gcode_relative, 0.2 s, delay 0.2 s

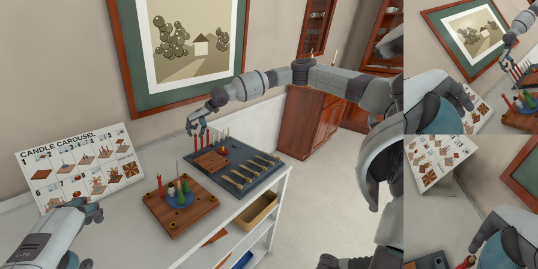R 873 -82 148, 4 3 -100, 86 50 5, 19, tips 21 31 153, 23 85 155, 9 55 93. L 559 600 296, 37 -35 -86, -61 60 -51, 62, tips 22 -17 153, 30 -99 154, 6 -99 154. Camera 224 640 664, 56 -68 -47, -77 -63 -2

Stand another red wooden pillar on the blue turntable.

T1 G91 G1 X0.0 Y0.0 Z0.0 A0.0 B0.0 C0.0 S10.2
T1 M100 (thumb) -0.2 7.3 0.0
T1 M100 (index) 1.4 -7.9 0.0
T2 G91 G1 X0.1 Y0.0 Z0.0 A0.0 B0.0 C0.0 S61.8
